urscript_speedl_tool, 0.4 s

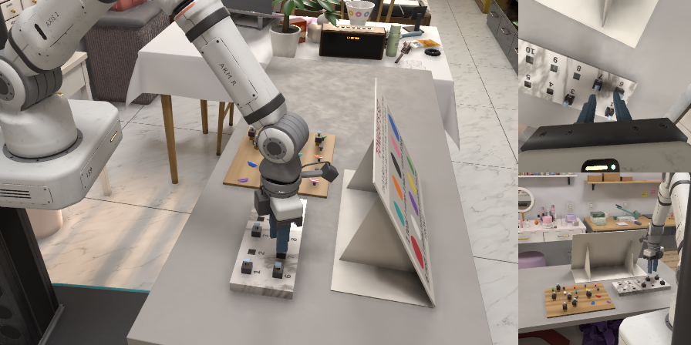R 46 613 660, 1 100 0, 27 0 -96, 31. Base. Camera 699, 1 57 82, 100 -1 0

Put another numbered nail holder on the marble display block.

speedl(in_tool([0.049, -0.118, -0.013, -0.01, 0.01, -1.78]), a=5)
rq_move(183)
set_base([0.000, 0.000, 0.000])
